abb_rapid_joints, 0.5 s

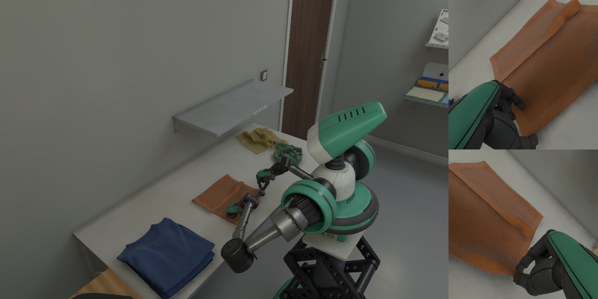R joints 8 17 -19 127 4 -84 19, 451 -131 56, 6 -1 -100, 99 13 6, 0, tips 15 36 125, 17 51 126, 6 45 63, -10 43 56, -22 42 51. L joints 47 53 -70 125 23 -72 67, 429 121 18, -1 0 -100, -99 10 1, 28, tips 15 -17 125, 16 -76 126, 6 -44 74, -10 -40 66, -21 -39 60. Torso joints 261. Base. Camera -296 1048 1170, 55 -64 -53, -77 -64 -2
T_ROB_R: MoveAbsJ [7.9,16.5,-19.1,126.8,4.3,-83.8,18.5], vmax, fine, tool0;
T_ROB_R: g_MoveTo 0.0;
T_ROB_R: Set_thumb [14.6,35.6,125.0];
T_ROB_R: Set_index [16.6,51.5,125.5];
T_ROB_R: Set_middle [6.1,44.6,62.7];
T_ROB_R: Set_ring [-10.1,43.2,55.8];
T_ROB_R: Set_little [-21.9,41.9,51.0];
T_ROB_L: MoveAbsJ [47.4,53.4,-70.1,125.0,22.6,-72.1,67.0], vmax, fine, tool0;
T_ROB_L: g_MoveTo 28.0;
T_ROB_L: Set_thumb [15.3,-17.0,124.5];
T_ROB_L: Set_index [15.5,-76.4,125.6];
T_ROB_L: Set_middle [6.2,-43.6,74.3];
T_ROB_L: Set_ring [-9.8,-40.3,66.2];
T_ROB_L: Set_little [-21.5,-38.8,59.9];
Set_torso [260.5];
Set_base [0.0,0.0,0.0];

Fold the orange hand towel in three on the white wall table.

T_ROB_R: MoveAbsJ [7.9,16.5,-19.1,126.7,4.3,-83.8,18.5], vmax, fine, tool0;
T_ROB_R: Set_thumb [18.1,61.5,114.4];
T_ROB_R: Set_index [21.6,29.0,114.0];
T_ROB_R: Set_middle [6.1,44.6,62.6];
T_ROB_R: Set_ring [-10.2,43.5,55.6];
T_ROB_R: Set_little [-21.5,41.9,51.0];
T_ROB_L: MoveAbsJ [47.0,53.2,-70.3,124.5,22.1,-71.6,67.1], vmax, fine, tool0;
T_ROB_L: g_MoveTo 20.8;
T_ROB_L: Set_thumb [15.3,-22.0,124.5];
T_ROB_L: Set_index [15.4,-70.6,125.4];
T_ROB_L: Set_middle [6.2,-43.6,74.1];
T_ROB_L: Set_ring [-9.9,-40.4,65.6];
T_ROB_L: Set_little [-21.3,-38.9,60.0];
Set_base [0.1,-0.1,0.0];
